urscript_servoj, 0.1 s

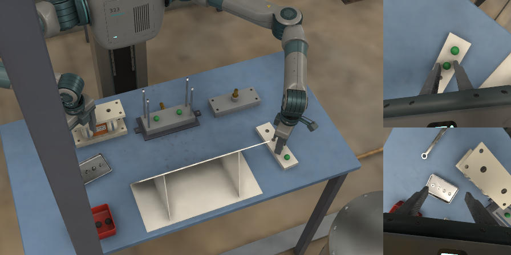R joints 118 56 -111 118 -76 86 27, 518 -311 1023, 1 -1 -100, -52 85 -1, 98. L joints 93 40 -98 70 94 -85 -112, 731 351 912, 0 0 -100, 62 -78 0, 35. Torso joints 671. Base. Camera 1532 -394 2420, -53 26 -81, 39 92 3
servoj([2.0680, 0.9801, -1.9393, 2.0602, -1.3215, 1.4942, 0.4727]) # right
rq_move(59) # right
servoj([1.6223, 0.6971, -1.7088, 1.2214, 1.6442, -1.4829, -1.9544]) # left
rq_move(186) # left
set_torso([0.671])
set_base([0.000, 0.000, 0.0000])

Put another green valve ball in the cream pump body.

servoj([2.0944, 0.9640, -1.8686, 2.2335, -1.2565, 1.5081, 0.1481]) # right
servoj([1.6221, 0.6963, -1.7088, 1.2198, 1.6438, -1.4823, -1.9551]) # left
set_base([0.000, 0.000, -0.0003])
